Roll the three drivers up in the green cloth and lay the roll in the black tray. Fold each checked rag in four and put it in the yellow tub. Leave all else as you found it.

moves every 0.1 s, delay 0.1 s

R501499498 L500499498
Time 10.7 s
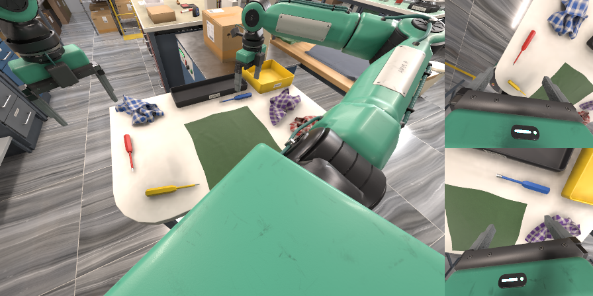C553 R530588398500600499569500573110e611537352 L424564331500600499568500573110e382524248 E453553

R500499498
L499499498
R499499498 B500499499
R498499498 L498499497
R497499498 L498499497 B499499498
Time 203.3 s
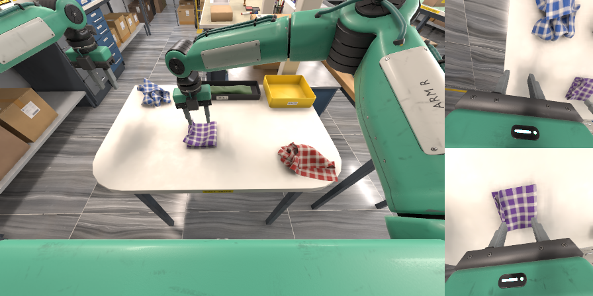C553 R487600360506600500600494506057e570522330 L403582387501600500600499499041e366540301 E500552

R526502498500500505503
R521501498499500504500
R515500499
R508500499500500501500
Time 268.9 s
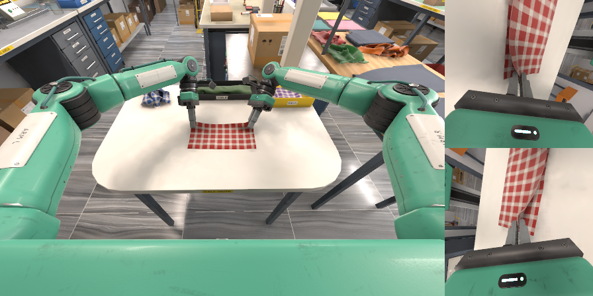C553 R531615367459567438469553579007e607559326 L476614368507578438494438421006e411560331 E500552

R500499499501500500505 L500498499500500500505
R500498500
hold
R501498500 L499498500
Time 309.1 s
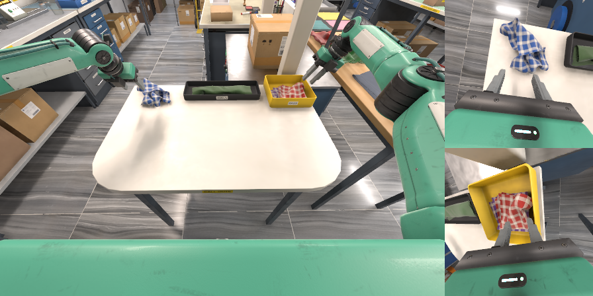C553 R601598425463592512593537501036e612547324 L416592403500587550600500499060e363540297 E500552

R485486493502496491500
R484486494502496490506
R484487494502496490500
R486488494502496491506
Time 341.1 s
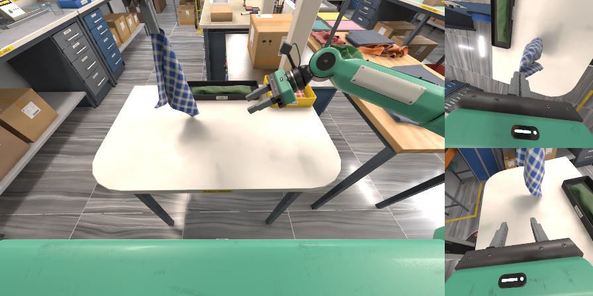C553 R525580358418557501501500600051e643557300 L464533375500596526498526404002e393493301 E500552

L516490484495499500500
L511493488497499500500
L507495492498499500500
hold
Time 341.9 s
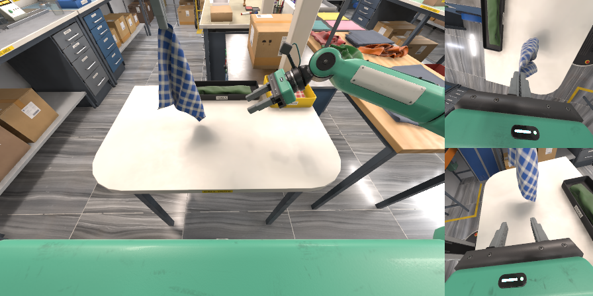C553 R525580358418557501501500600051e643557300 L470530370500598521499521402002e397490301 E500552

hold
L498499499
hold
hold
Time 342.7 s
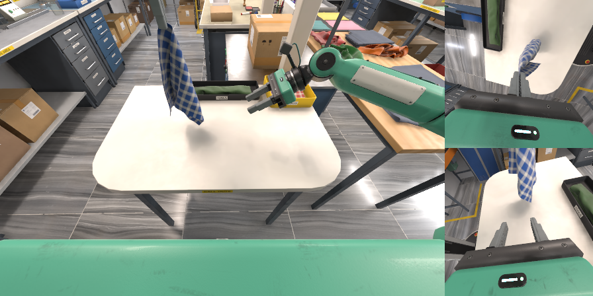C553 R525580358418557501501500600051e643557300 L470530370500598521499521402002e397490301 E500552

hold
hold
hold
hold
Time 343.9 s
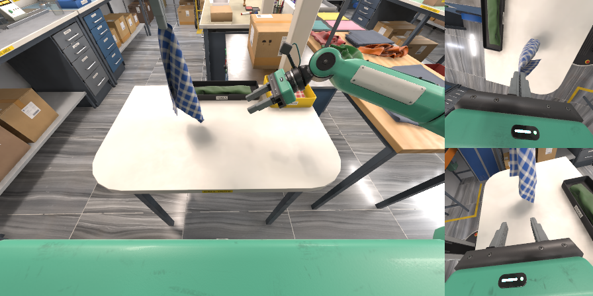C553 R525580358418557501501500600051e643557300 L470530370500598521499521402002e397490301 E500552

hold
hold
hold
hold
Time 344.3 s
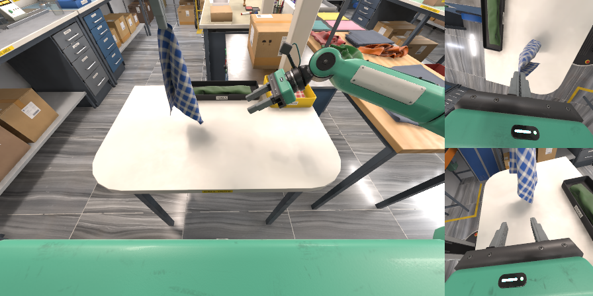C553 R525580358418557501501500600051e643557300 L470530370500598521499521402002e397490301 E500552

hold
hold
hold
hold
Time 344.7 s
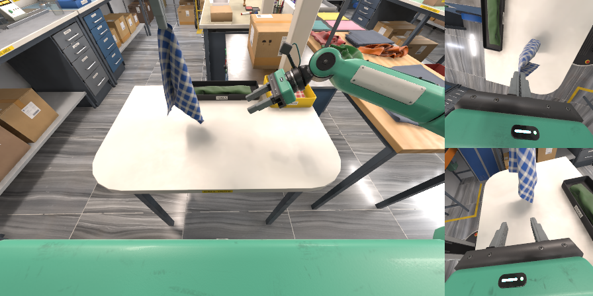C553 R525580358418557501501500600051e643557300 L470530370500598521499521402002e397490301 E500552

hold
hold
hold
hold
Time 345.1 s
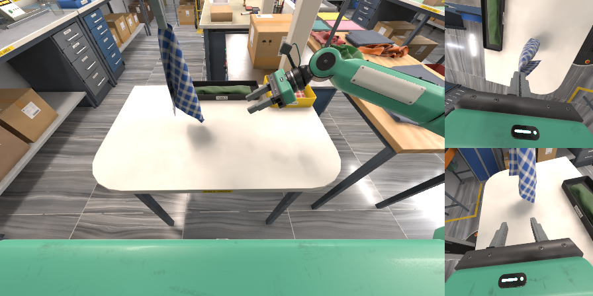C553 R525580358418557501501500600051e643557300 L470530370500598521499521402002e397490301 E500552

R499499499 L499499498500499499500
R497499499500500500497 L499499498500497499500
R495499499500500501500 L499499499500494499500
R494498500500500502500 L499499500500492498500
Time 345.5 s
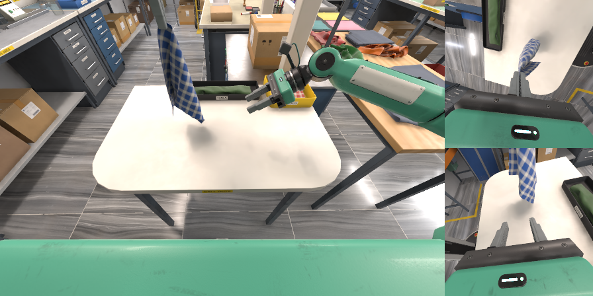C553 R524580358418557501501500600048e642557300 L470530370500598521504521402002e397490300 E500552

R493498500500500502500 L499498499500490498500
R491498500500500503500 L498497499499488498500
R490498500500500503500 L498497499499485497500e505495498
R490498500500500503497 L498497499500484496500
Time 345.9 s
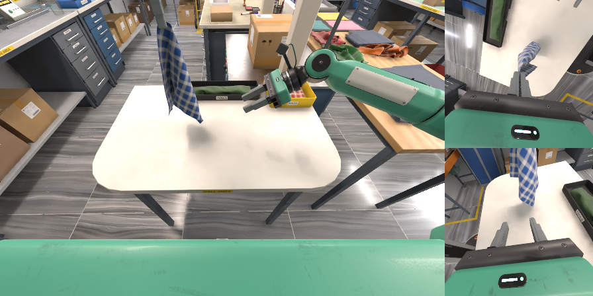C553 R520580359416554501501500600048e641559302 L469530370500598520522519404002e398489300 E500552

R488497500500500504500e493502507 L498496499500482496500
R487497500500500504500 L498497499499481496500
R487498501500500504500 L498497500499481496500
R487498501500500504500 L498497500500481496500
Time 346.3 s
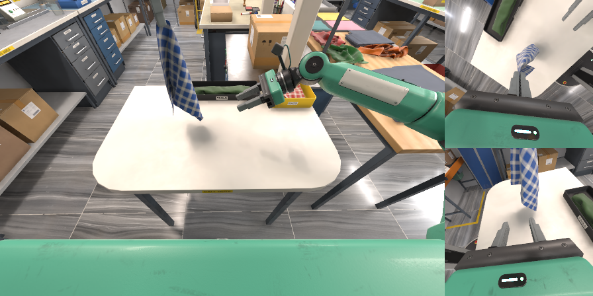C553 R515579359413549500501500600045e638560304 L469529370500598519548516414002e399487299 E500552

R487497501501500504500 L498497500500481496500e505495498
R487498500501500504500 L498497499500481496500
R488498500500500504500 L498497499500482497500
R488498500500500503497 L498497499499482497500
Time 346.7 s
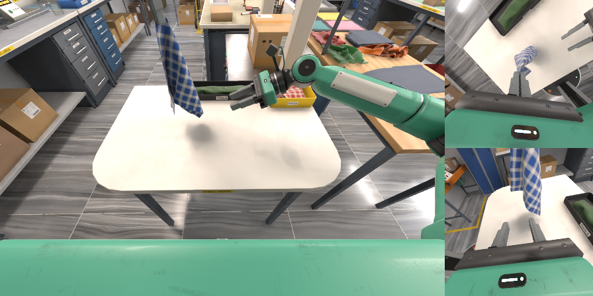C553 R510578360410544501501500600045e636563306 L468528371500598519571513430002e400485297 E500552

R488498500500500503500 L498497499499483497500
R490498500500500503500 L498497499500485497500e504496498
R491498500500500503500 L499497499500487497500
R492497500500500503500 L499497499500489497500
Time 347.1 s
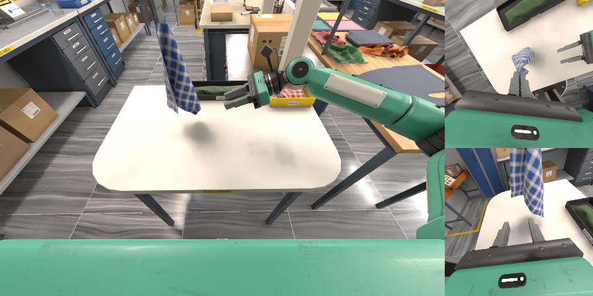C553 R505578361408540500501500600042e633565308 L467527371500598518585509448002e401483296 E500552

R494498500 L499499500500491498500
R496499500500500501500 L499499500500493499500
R498499499 L499499499500496499500
hold
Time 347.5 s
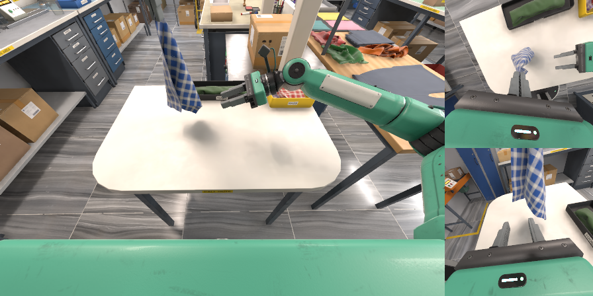C553 R504578361407538500500500600042e632566309 L467527371500598517590507457002e401483295 E500552

hold
R499499499 L500499498
hold
hold
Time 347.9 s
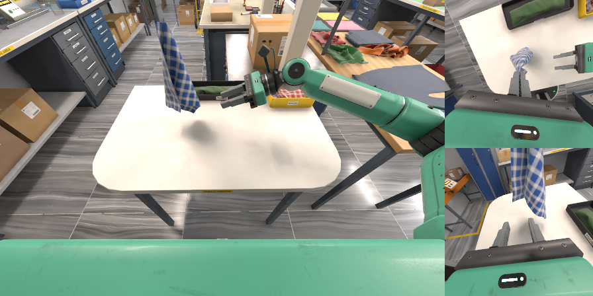C553 R503578361407538500500500600042e632566309 L467527371501598517590507457002e401483295 E500552

hold
hold
hold
hold
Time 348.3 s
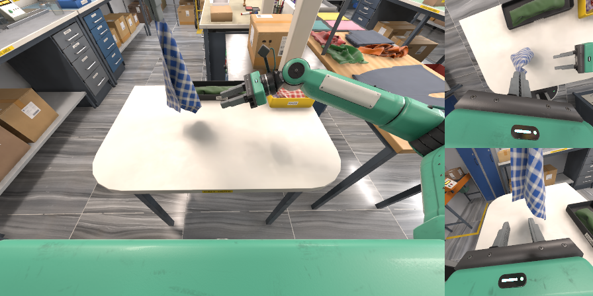C553 R503578361407538500500500600042e632566309 L467527371501598517590507457002e401483295 E500552

hold
hold
hold
hold
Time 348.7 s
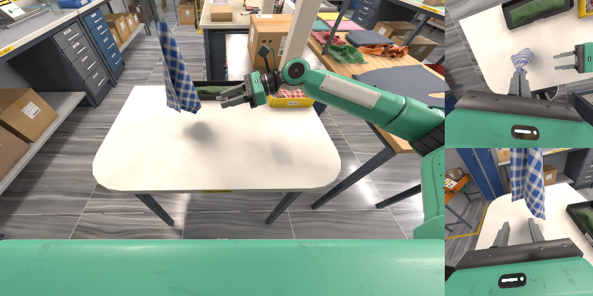C553 R503578361407538500500500600042e632566309 L467527371501598517590507457002e401483295 E500552

hold
hold
hold
hold
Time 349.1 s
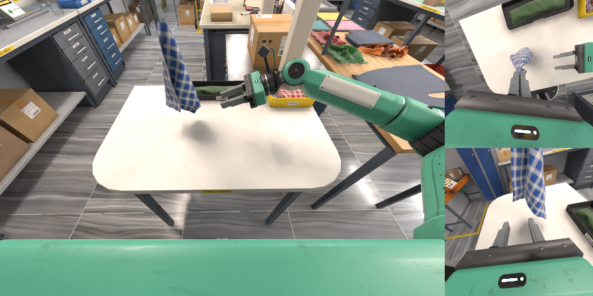C553 R503578361407538500500500600042e632566309 L467527371501598517590507457002e401483295 E500552

hold
R498500498500502501497
R495500497501505501500e502496499
R492501495501509501500e503489499
R489500494501511502496e503482500
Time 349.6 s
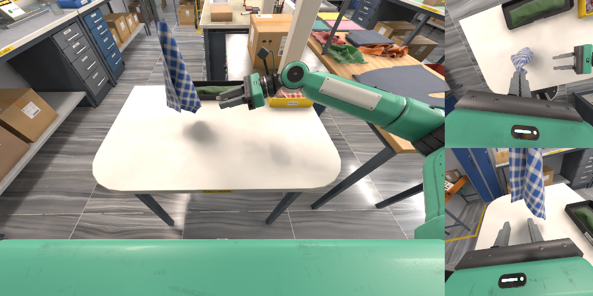C553 R501578360407537507508500600039e633564309 L467527371500598517590507457002e401483295 E500552

R485501493501514502500e501474502
R484501493501515503500e495455505 Le501500503
R489499493501510503500e494466505 L499499499
R496499496e498501502
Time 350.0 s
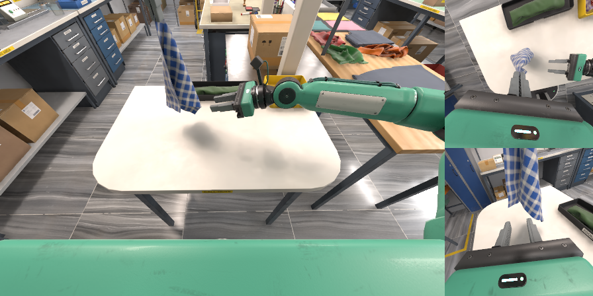C553 R496579358409533525526498597035e633549310 L467527371500598517590507457002e401483296 E500552

Re501527500 Le501501502
R501500499e500533499
Re498534499
Re498536498
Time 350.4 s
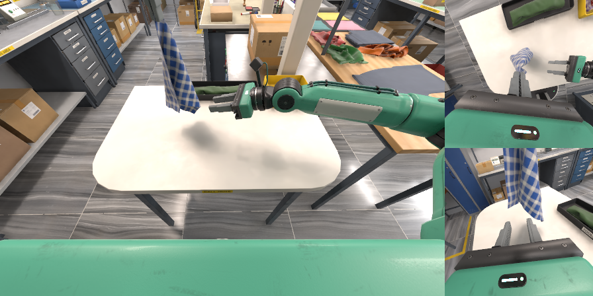C553 R496579358409533525526499596035e633561309 L467527371500598517590507457002e401483296 E500552

Re496535498
Re493536498
Re493536497
R498500499500501500500e491532498
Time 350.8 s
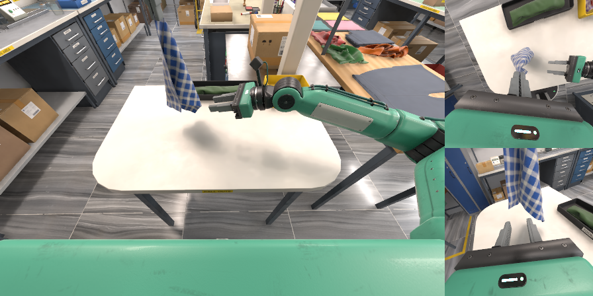C553 R496579358409533525526499596035e631575308 L467527371501598517590507457002e401483296 E500552

R492501496501507501500e489522501
R484502492501513502497e485529502
R480503489501516503500e474540503
R479503491502518504500
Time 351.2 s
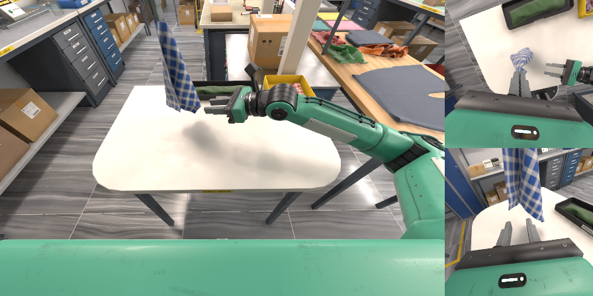C553 R490580355413531539541499591032e624589309 L467527371500598517590507457002e401483296 E500552

R479502493502518504500
R480502493502516503497
R482502494501513502500
R483502495501510502500
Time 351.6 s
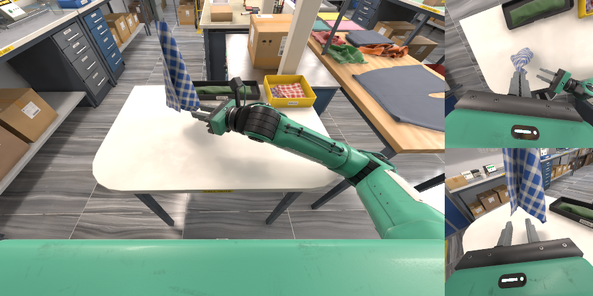C553 R483581353423526558560499580029e610605309 L467527371501598518590507457002e401483296 E500552

R501501501500500500500
hold
R500501501 L499500500
hold
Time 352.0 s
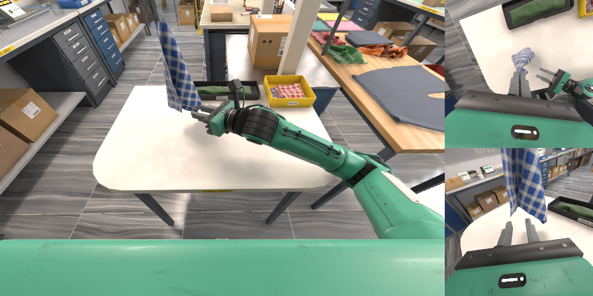C553 R484582354423526558560499580029e610605309 L467527372501598517590507457002e401483296 E500552

R499499499500500500500
R500500500
Re504493503
Re506489504
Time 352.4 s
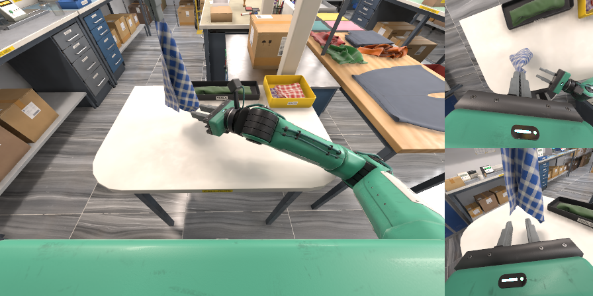C553 R484582354423526558560500580029e611604309 L467527372501598517590507457002e401483296 E500552

Re506487504
hold
hold
hold
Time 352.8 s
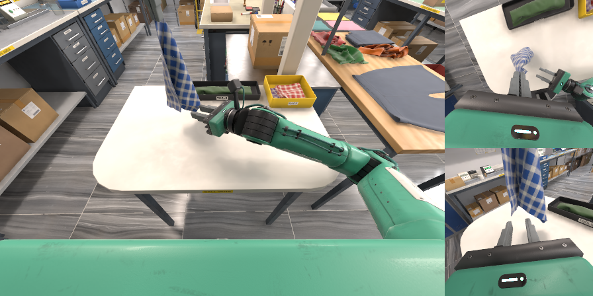C553 R484582353423526558560499580029e612601310 L467527371501598517590507457002e401483296 E500552

hold
R500499499
hold
hold
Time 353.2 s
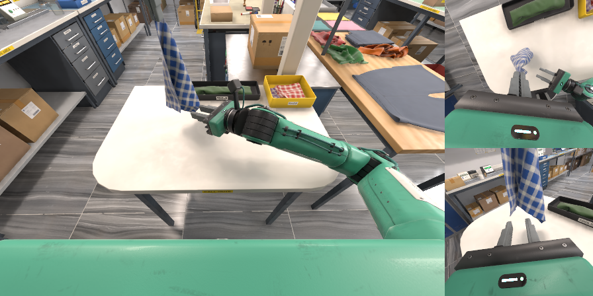C553 R484582353423526558560499580029e612601310 L467527371501598517590507457002e401483296 E500552

hold
hold
hold
hold
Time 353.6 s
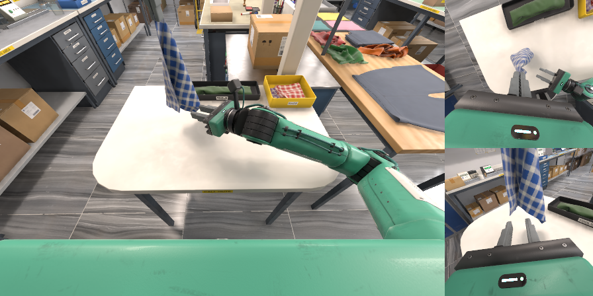C553 R484582353423526558560499580029e612601310 L467527371501598517590507457002e401483296 E500552

hold
hold
hold
hold
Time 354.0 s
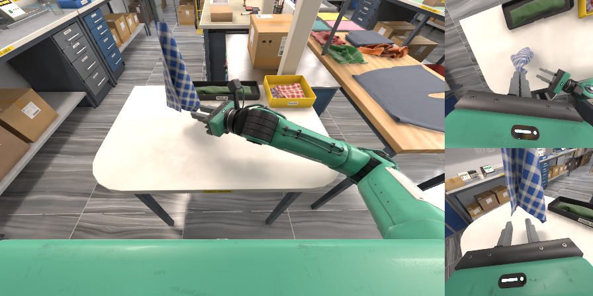C553 R484582353423526558560499580029e612601310 L467527371501598517590507457002e401483296 E500552

hold
hold
hold
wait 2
Re505488504
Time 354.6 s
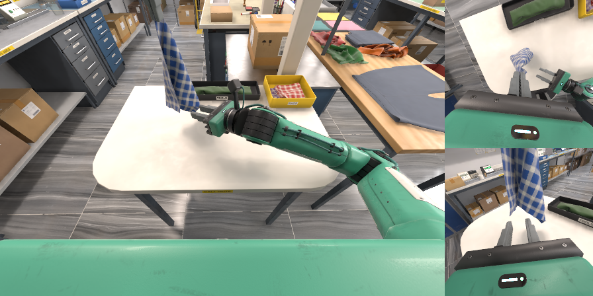C553 R484582353423526558560499580029e612601310 L467527371501598517590507457002e401483296 E500552

Re511473509
Re513463512
Re512460512
Re510460511
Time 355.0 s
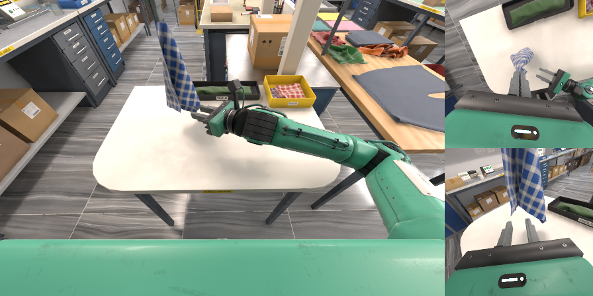C553 R484582353423526558560499580029e617588314 L467527371501598517590507457002e401483296 E500552

Re508460510
Re505460509
Re503460508
Re501461507
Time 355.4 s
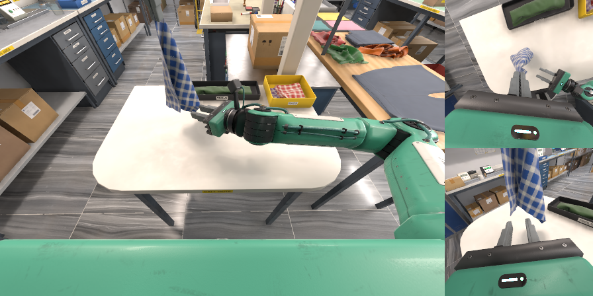C553 R484582353423526558560499580029e619571318 L467527371501598517590507457002e401483296 E500552

Re500462506
Re498464505
Re496470504
hold
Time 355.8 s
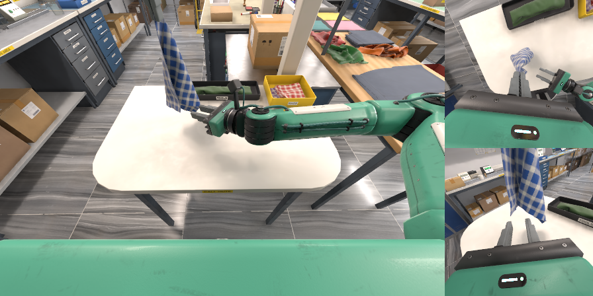C553 R484582353423526558560499580029e619556320 L467527371501598517590507457002e401483296 E500552

hold
R500499499
hold
hold
R498499499500501500497
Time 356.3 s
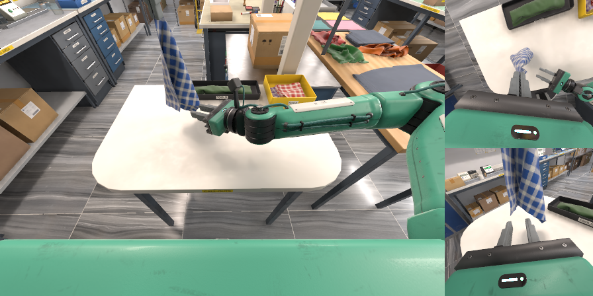C553 R484581353423526558560499580029e619555321 L467526371501598517590507457002e401483295 E500552

R495500498
R492500498500502501500
R490500499500503501500
R489500499500503501500
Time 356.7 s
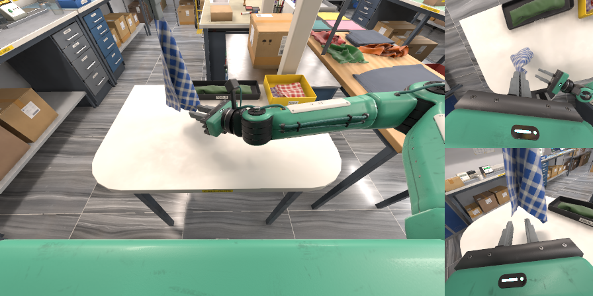C553 R481581353424525560562500579026e615557323 L467526371501598517590507457002e401483296 E500552

R489500498500503501500
R492500498
R495500499
R497500499500501500500
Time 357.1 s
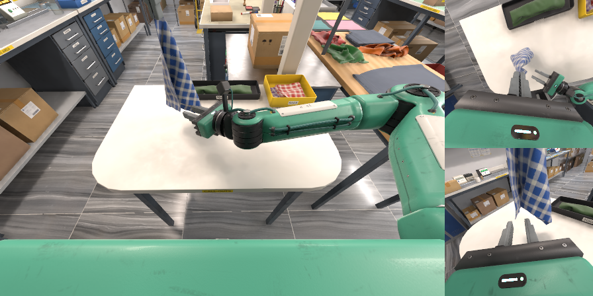C553 R477581353426525562564500577026e610559325 L467526371501598517590507457002e401483295 E500552

hold
hold
hold
R498500501
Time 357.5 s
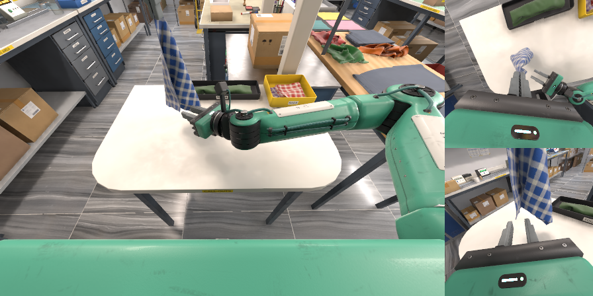C553 R477582353426525563565500576026e610559325 L467526371501598517590507457002e401483295 E500552

R494501504e494501502
R489502508e490499505
R486504511e487501506
R485505512e485504506
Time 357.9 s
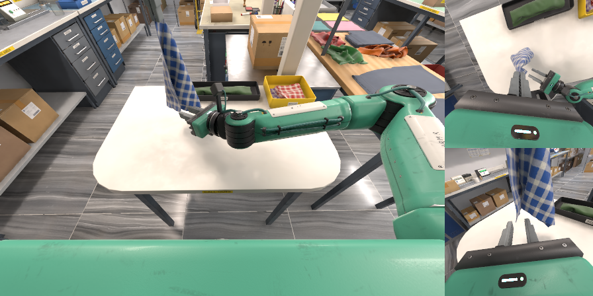C553 R472584356426525563565500576026e605560327 L467527371501598517590507457002e401483296 E500552

R486502512e486503505
R489503508e488503504
R492501506e491502503
R496501502e497504501
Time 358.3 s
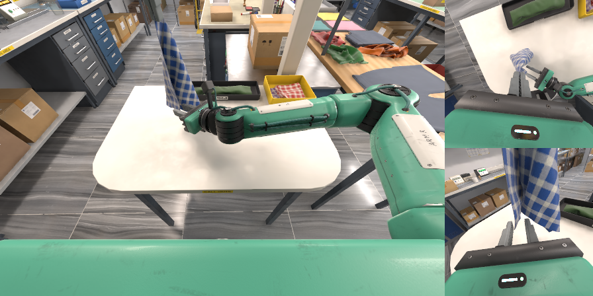C553 R467585361426525563565500576026e600561329 L467527371501598517590507457002e401483296 E500552

Re499502500
hold
hold
hold
hold
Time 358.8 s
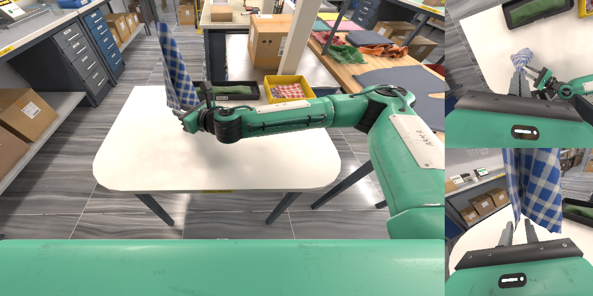C553 R467586361426525563565500576026e600562329 L467527371501598517590507457002e401483296 E500552

R501499499501500500494
hold
R500499499
hold
R500499499500500500494
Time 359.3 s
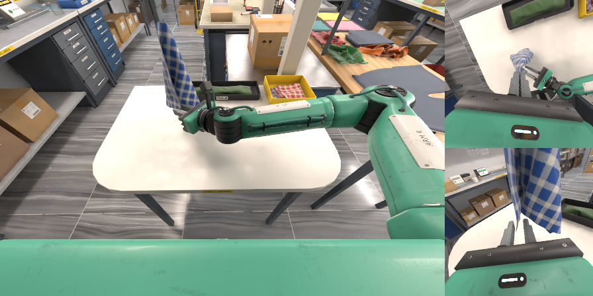C553 R467586361426524563565500576020e600562329 L467527371501598517590507457002e401483296 E500552

hold
R501499499500500501486
hold
R500499499500500500500
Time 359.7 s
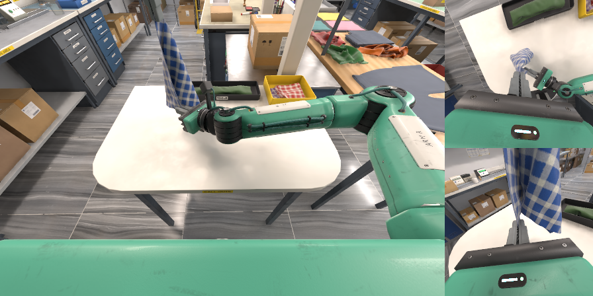C553 R467586361426524563565500576002e600563329 L467527371501598517590507457002e401483296 E500552

hold
hold
hold
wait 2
R503499499499499499500 L500500499500499500500
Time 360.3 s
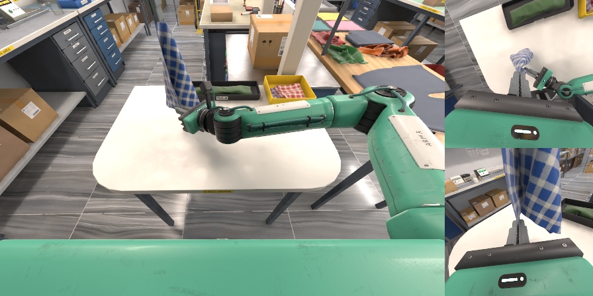C553 R467586361426524563565500576002e600562329 L467527371501598517590507457002e401483296 E500552

R506499500 L501500499500497499500
R509499500498498497500 L502501500500495498500
R512499501498496496500 L502502500500494497500
R516499501497495495500e516472495 L501503500500492497500
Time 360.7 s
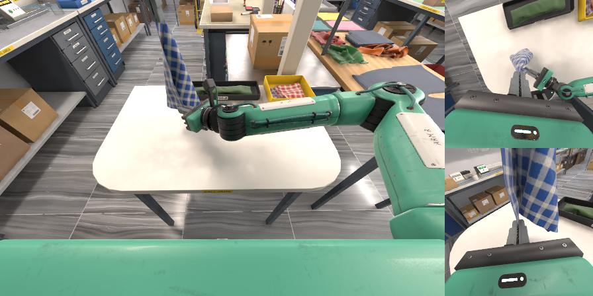C553 R470586362425529560562500578002e604557328 L467528372502598517593505463002e401484296 E500552

R519500502496495494500 L502504501499491496500
R521499502495494493500 L503504501499490495500
R522499503495494492500 L502505501499489495500
R522498503495493492500 L502504501500488495500
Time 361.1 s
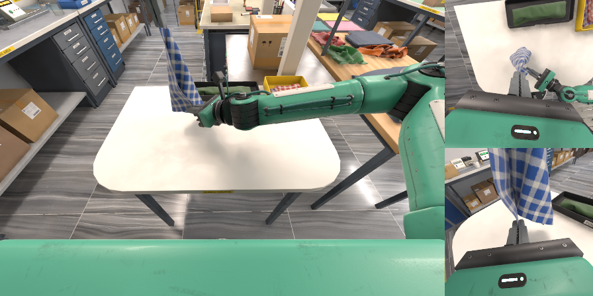C553 R479587363424540551556499583002e611543324 L468531372506598516597498477002e400485296 E500552

R522498502495493492500 L502504501500488495500
R522498502495494493500 L502504501499488495500e502502500
R521498502495494493500 L502505501499488495500e503502500
R519497502496494492500 L502504502499487494500e500503502
